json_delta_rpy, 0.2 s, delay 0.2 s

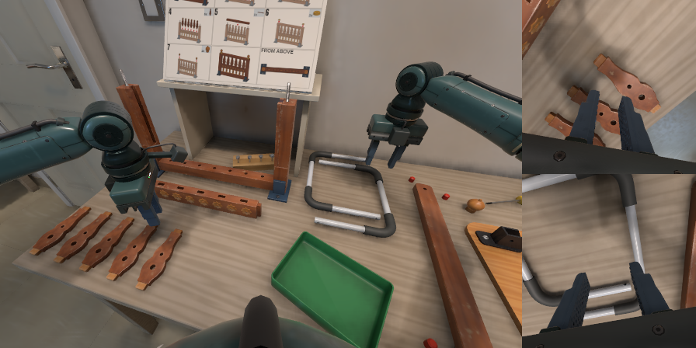R 559 -323 129, 0 0 -100, -26 -97 0, 46. L 396 230 107, -1 0 -100, -97 -23 1, 23. Base. Head 0 40. Camera 114 0 458, 77 0 -64, 0 -100 0

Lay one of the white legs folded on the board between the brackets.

{"right": {"position": {"x": 6.4, "y": -24.2, "z": -26.1}, "rotation": {"roll": -0.2, "pitch": 0.0, "yaw": 0.2}}}
